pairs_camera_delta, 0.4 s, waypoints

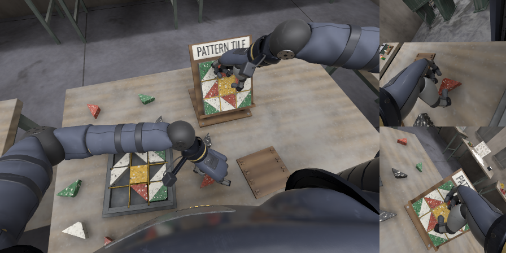R 115 -137 553, 0 48 88, -69 -63 34, 24, tips 16 20 106, 17 74 107, 6 44 74, -10 40 66, -22 39 60. L 66 166 570, 0 48 88, -91 -36 20, 24, tips 17 -20 107, 17 -74 108, 6 -43 74, -10 -40 66, -21 -39 60. Base. Camera 611, 0 -48 -88

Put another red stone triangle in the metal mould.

R: position x=+0 y=+0 z=+0 grip=-1 thumb thumb_x=+0 thumb_y=+0 thumb_z=+0 index index_x=+0 index_y=+0 index_z=+0 middle middle_x=+0 middle_y=+0 middle_z=+0 ring ring_x=+0 ring_y=+0 ring_z=+0 little little_x=+1 little_y=+0 little_z=+0 | L: position x=-1 y=+10 z=+15 rotation rx=+0.0 ry=-0.2 rz=-0.4 grip=-4 thumb thumb_x=+0 thumb_y=-2 thumb_z=+0 index index_x=+0 index_y=+2 index_z=+0 middle middle_x=+0 middle_y=-1 middle_z=+0 ring ring_x=-1 ring_y=+0 ring_z=+0 little little_x=+0 little_y=+0 little_z=-1 | base forward=+0 left=+0 turn_left=+0.0
